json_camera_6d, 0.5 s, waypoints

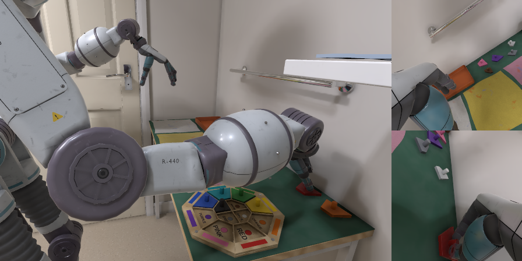R 348 162 683, 40 89 20, 28 -33 90, 0, tips 21 43 153, 24 71 155, 9 54 81. L -176 -225 1024, -3 95 31, -96 6 -28, 119, tips 21 14 152, 30 -130 154, 6 -130 154. Base. Camera 1128, 3 -95 -31
{"right": {"position": [0.348, 0.162, 0.683], "rotation": [-0.872, 0.301, 0.386, 0.284, -0.330, 0.900], "gripper": 0.000, "thumb": [0.021, 0.043, 0.153], "index": [0.024, 0.071, 0.155], "middle": [0.009, 0.054, 0.081]}, "left": {"position": [-0.176, -0.225, 1.024], "rotation": [0.286, 0.309, -0.907, -0.958, 0.063, -0.280], "gripper": 0.119, "thumb": [0.021, 0.014, 0.152], "index": [0.030, -0.130, 0.154], "middle": [0.006, -0.130, 0.154]}, "base": [0.000, 0.000, 0.000]}

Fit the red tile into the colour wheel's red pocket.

{"right": {"position": [0.348, 0.147, 0.678], "rotation": [-0.872, 0.301, 0.386, 0.284, -0.330, 0.900], "gripper": 0.000, "thumb": [0.022, 0.054, 0.149], "index": [0.026, 0.060, 0.151], "middle": [0.009, 0.055, 0.079]}, "left": {"position": [-0.175, -0.225, 1.024], "rotation": [0.286, 0.309, -0.907, -0.958, 0.063, -0.280], "gripper": 0.119, "thumb": [0.021, 0.013, 0.152], "index": [0.030, -0.130, 0.154], "middle": [0.006, -0.130, 0.154]}, "base": [0.000, 0.000, 0.000]}
